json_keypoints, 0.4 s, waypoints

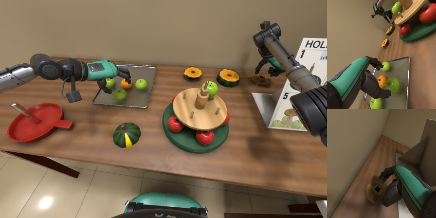R 689 -445 54, 25 -8 -96, -17 -98 4, 50, tips 15 14 125, 23 79 125, 7 79 125, -10 40 66, -21 39 59. L 512 214 91, 36 -7 -93, -53 81 -27, 71, tips 15 -4 125, 24 -89 125, 6 -89 125, -10 -40 66, -21 -39 60. Base. Head 4 44. Camera 134 6 431, 62 5 -78, 7 -100 -1
{"right": {"points": [659.5, -434.7, 170.1, 695.4, -410.1, 52.9, 683.6, -479.4, 55.8], "thumb": [15.3, 13.8, 124.6], "index": [23.4, 79.5, 125.5], "middle": [6.7, 78.9, 125.4], "ring": [-10.0, 40.3, 65.8], "little": [-21.3, 39.2, 59.5]}, "left": {"points": [468.4, 222.8, 202.1, 488.0, 250.6, 78.4, 535.7, 177.5, 102.8], "thumb": [14.7, -3.8, 124.5], "index": [23.5, -89.5, 125.4], "middle": [6.3, -89.3, 125.4], "ring": [-10.0, -39.8, 65.9], "little": [-21.5, -38.7, 59.8]}, "base": [0.0, 0.0, 0.000], "head": [0.069, 0.774]}

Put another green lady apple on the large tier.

{"right": {"points": [659.5, -435.0, 170.1, 695.4, -410.3, 52.9, 683.5, -479.7, 55.8], "thumb": [15.4, 13.1, 124.6], "index": [23.4, 79.6, 125.5], "ring": [-10.1, 40.1, 65.0], "little": [-21.0, 39.3, 59.5]}, "left": {"points": [470.3, 234.8, 198.6, 489.0, 263.4, 75.0, 539.6, 192.4, 99.4], "thumb": [14.7, -4.3, 124.5], "index": [23.5, -89.6, 125.4], "middle": [6.3, -88.8, 125.5], "little": [-21.3, -38.7, 59.8]}, "base": [0.1, 0.0, 0.001]}
